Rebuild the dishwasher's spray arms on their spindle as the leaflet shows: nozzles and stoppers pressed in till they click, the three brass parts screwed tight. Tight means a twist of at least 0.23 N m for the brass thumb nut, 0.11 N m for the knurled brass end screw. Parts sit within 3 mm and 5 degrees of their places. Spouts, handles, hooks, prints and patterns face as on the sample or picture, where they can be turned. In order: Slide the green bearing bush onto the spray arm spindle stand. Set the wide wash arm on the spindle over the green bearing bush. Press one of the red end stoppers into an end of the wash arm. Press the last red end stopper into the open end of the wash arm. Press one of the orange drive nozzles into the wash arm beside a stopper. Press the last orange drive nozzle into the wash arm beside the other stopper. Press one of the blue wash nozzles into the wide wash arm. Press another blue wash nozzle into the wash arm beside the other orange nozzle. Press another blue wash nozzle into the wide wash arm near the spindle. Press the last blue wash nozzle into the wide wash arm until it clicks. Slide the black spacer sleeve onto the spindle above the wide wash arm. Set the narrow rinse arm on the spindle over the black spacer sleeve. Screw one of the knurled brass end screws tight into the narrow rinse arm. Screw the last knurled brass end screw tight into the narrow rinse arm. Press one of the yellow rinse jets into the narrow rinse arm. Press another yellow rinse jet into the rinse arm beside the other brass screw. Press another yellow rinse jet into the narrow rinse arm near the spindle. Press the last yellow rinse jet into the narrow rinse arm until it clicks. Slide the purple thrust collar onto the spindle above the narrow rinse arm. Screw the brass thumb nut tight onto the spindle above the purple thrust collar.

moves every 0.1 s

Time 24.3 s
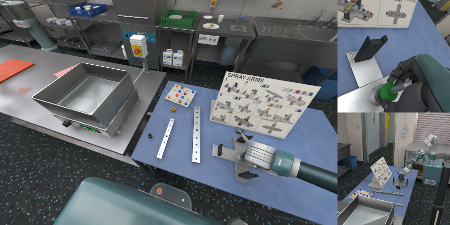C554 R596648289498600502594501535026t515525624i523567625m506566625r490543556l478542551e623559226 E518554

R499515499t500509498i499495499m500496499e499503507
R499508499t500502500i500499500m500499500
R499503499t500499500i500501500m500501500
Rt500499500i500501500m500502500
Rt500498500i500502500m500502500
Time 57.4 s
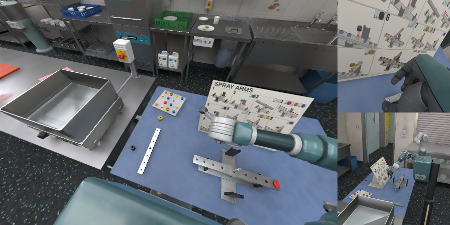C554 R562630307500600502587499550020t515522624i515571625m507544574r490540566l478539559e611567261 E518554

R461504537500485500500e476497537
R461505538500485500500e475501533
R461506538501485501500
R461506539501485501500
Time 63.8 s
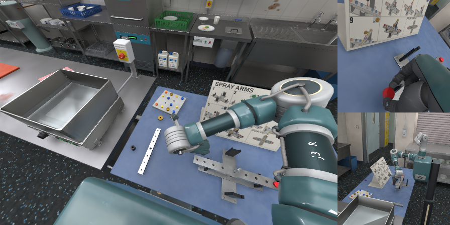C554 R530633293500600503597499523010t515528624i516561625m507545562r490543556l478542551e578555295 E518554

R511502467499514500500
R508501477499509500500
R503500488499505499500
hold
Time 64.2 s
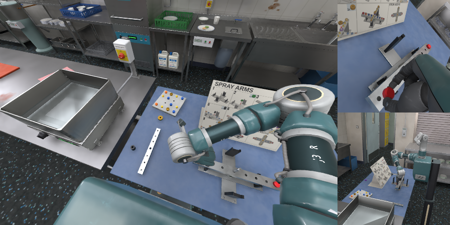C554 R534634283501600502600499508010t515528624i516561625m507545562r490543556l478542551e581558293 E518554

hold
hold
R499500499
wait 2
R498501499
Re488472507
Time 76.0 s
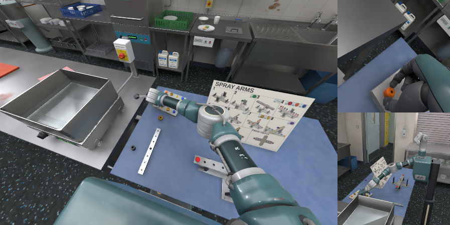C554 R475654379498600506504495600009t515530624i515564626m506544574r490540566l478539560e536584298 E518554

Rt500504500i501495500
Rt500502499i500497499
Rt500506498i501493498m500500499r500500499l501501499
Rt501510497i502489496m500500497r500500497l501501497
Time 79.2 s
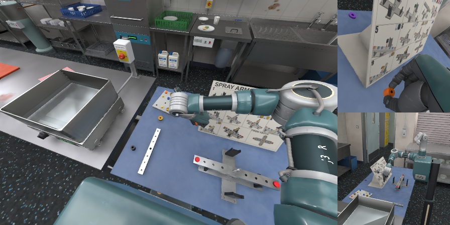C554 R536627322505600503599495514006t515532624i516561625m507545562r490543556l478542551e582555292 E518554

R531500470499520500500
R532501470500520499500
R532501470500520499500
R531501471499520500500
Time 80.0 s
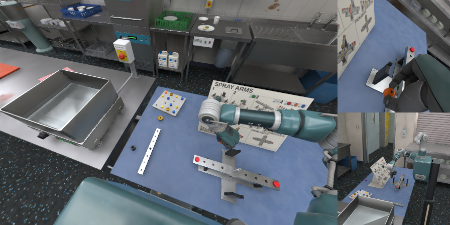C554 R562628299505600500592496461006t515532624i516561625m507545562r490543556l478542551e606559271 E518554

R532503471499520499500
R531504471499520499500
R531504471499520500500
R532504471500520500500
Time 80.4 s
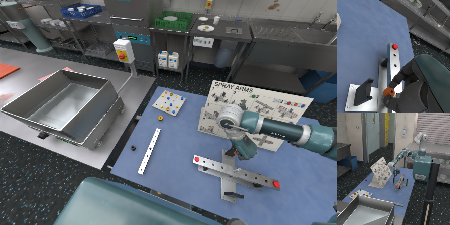C554 R578630286505600497575495434006t515532624i516561625m507545562r490543556l478542551e615560256 E518554

R532504471500520500500
R531505471500520500500
R531505471500520499500
R531504471500520499500
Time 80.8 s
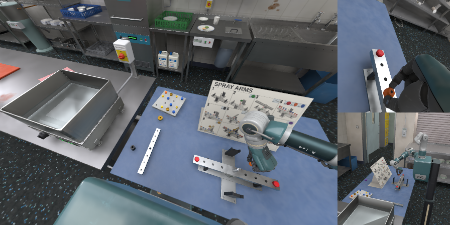C554 R591632274504600497552495415006t515532624i516561625m507545562r490543556l478542551e621560238 E518554

R531504471500519500500
R530503472500518500500
R525503476499516500500
R518501482499512500500
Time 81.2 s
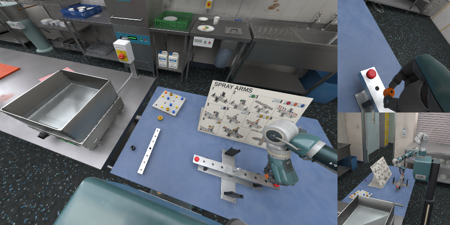C554 R604634263502600495528495404006t515532624i516561625m507545562r490543556l478542551e623559221 E518554

R510500489500507500500
R503500495500503499500
hold
Re500487504
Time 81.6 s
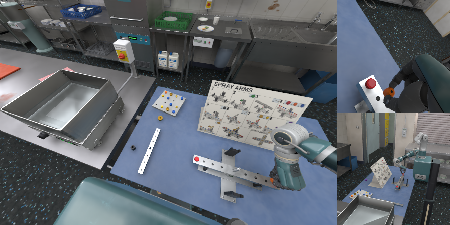C554 R607634261502600495522494403006t515532624i516561625m507545562r490543556l478542551e623559218 E518554

Rt503512496i501490497e501487503
R499499499
hold
hold
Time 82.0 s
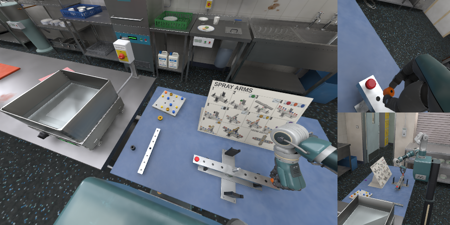C554 R607634261503600495522494403006t517533624i516561625m507545562r490543556l478542551e623559218 E518554

R498498500t500511497
hold
hold
hold
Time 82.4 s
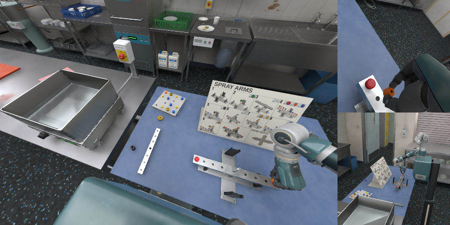C554 R607634261503600495522494403006t517532624i516561625m507545562r490543556l478542551e623559218 E518554

R498506500499500501500t501516494i503484494m500500501
R498512501t501519493i503481493
R498516501499500501500t501520493
R498515500i503481493
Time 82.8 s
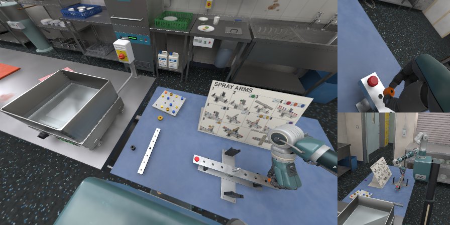C554 R607638261501600493522493403005t517533624i515561625m507545563r490543556l478542551e623560220 E518554

R499512499
R499509499
R499507499
R499506500
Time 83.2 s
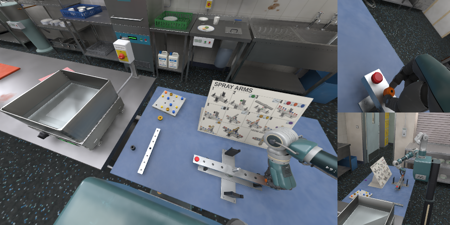C554 R607642261501600493522493403005t517533624i515561625m507545563r490543556l478542551e623561221 E518554

R499505500
hold
hold
R499505500t501527489i505472488
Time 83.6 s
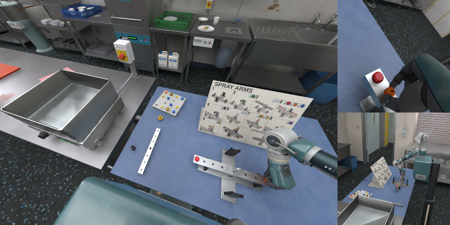C554 R607643261501600493522493403005t516533624i515561625m507545563r490543556l478542551e623561222 E518554

R499507500t502531486i506469485
R499508500i506468485
R500509500500500500500i506468484
R500510500
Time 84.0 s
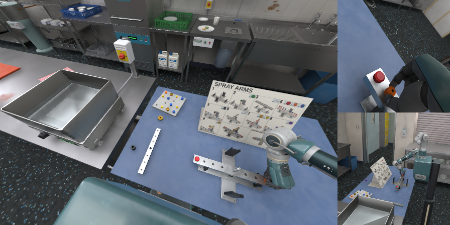C554 R608644262501600493522493403004t515535623i516561625m507545563r490543556l478542551e624562223 E518554

R499511499
R499509499
R500509499
hold
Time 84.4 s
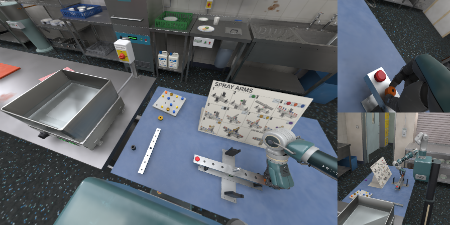C554 R608645262501600494522493403003t515535623i515562625m507545563r490543556l478542551e624562223 E518554

hold
R499506499t502516495i503482494
R498503498t501500500i500499500
R498500498t500499500i500501500
R497498498t500499500i500501500
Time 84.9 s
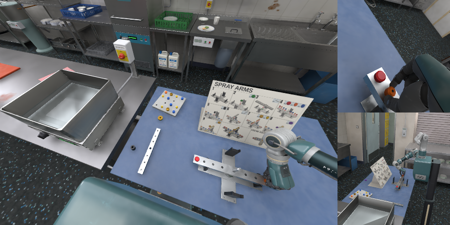C554 R607644261501600493522493403007t515533624i515563626m507545563r490543556l478542551e623562222 E518554

R497498499t500499500i500502500
R497497499t500498500i500502500
R498497500t500494500i500505499m500498503r500500503l500499503
R498496500t501494500i500504499m500499503r500499504
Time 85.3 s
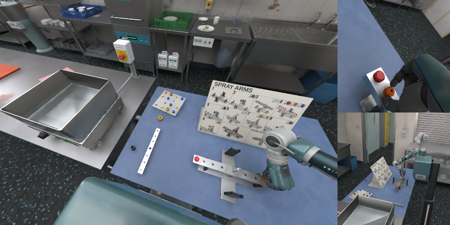C554 R606643261501600493522493403012t514529624i515567625m507544565r490542557l478541552e623562222 E518554

R499495500i500502500m500499507r500498507l501498506
R499492499m500500506l501499503
R499488499t500499501m499500506r500500504l500500503
R499486499m499500504r500500502l500500502
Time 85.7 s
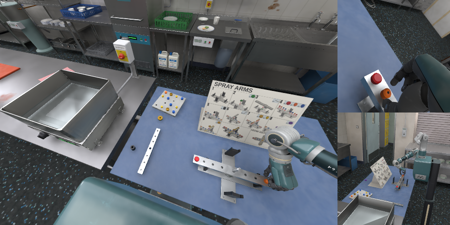C554 R607640261501600493522493403015t515526624i515569626m507543571r490541563l478540557e623561221 E518554

R498488502500497500500r500500502
R497490506500493500500
R497491512500489500500r500500502l501500501
R497490516500486500500
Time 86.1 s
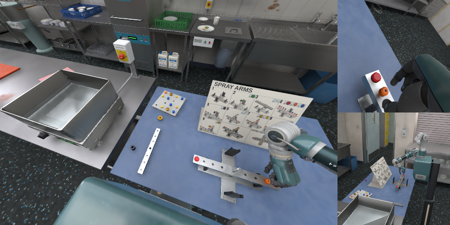C554 R606635265502600493533493406016t515525625i515569626m506543573r490541566l478540559e623560222 E518554

R496490518500484500500
R495490518500484500500l500499501
R496491518500484499500
R497491516500486499500e499495513
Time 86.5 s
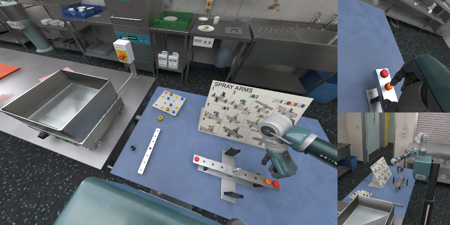C554 R605632272504600494554493416016t515525625i515569626m506543573r490541566l478539560e623560228 E518554

R497493512500489500500e499492511
R497495508500493500500
hold
R499499500500499500500
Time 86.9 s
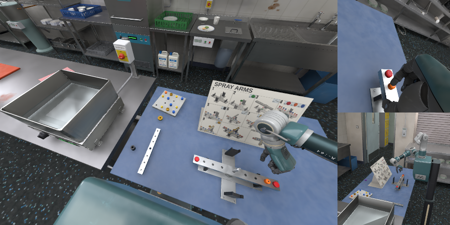C554 R605630275504600494561493421016t515525625i515569626m506543573r490541566l478539560e622558231 E518554

hold
hold
hold
B500499506
B499497517
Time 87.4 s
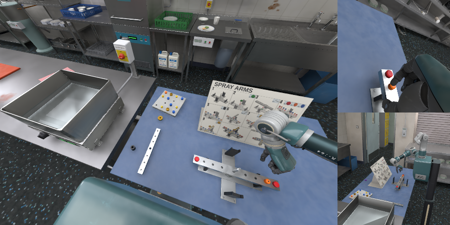C554 R605630275504600494561493421016t515525625i515569626m506543573r490541566l478539560e622558231 E518554

B498494532
B497492544
B497490554
B497489563
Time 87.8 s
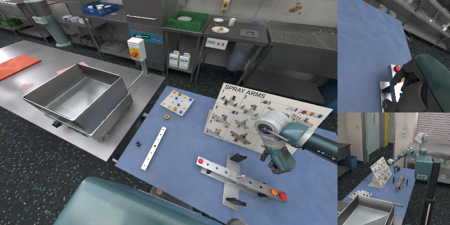C554 R605630276504600494561493421016t515525625i515569626m506543573r490541566l478539560e622558231 E518554

B496488570
B496487576
B496486579
B496485580
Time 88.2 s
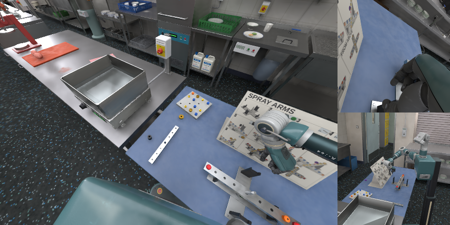C554 R605630276504600494561493421016t515525625i515569626m506543573r490541566l478539560e623558231 E518554

B496485579
B496486576
B496488571
B496489563
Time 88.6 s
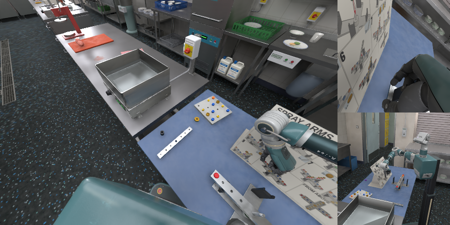C554 R605630275504600494561493421016t515525625i515569626m506543573r490541566l478539560e622558234 E518554

B497491554
B498492543
B499494531
B499496519
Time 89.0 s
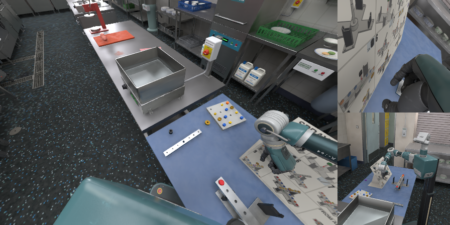C554 R605630275504600494561493421016t515525625i515569626m506543573r490541566l478539560e622558231 E518554

hold
R498499499
hold
hold
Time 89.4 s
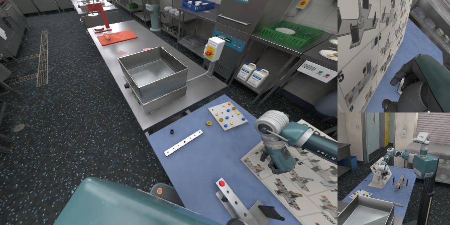C554 R605630275504600494561493421016t515525625i515569626m506543573r490541566l478539560e622558231 E518554

hold
E496500
E478500
E448501
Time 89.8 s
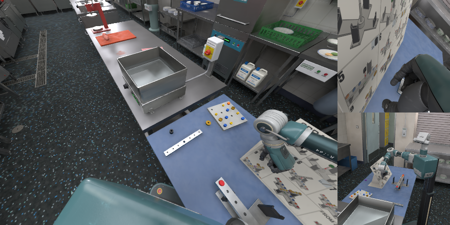C554 R604630276504600494561493421016t515525625i515569626m506543573r490541566l478539560e622558232 E517554

E413501
E384501
E367501
E365502
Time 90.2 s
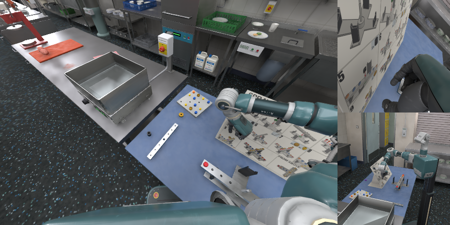C554 R576630316506600496589493454016t515525625i515569626m506543573r490541566l478539560e610558283 E493554

E379502
E407501
E443501
hold
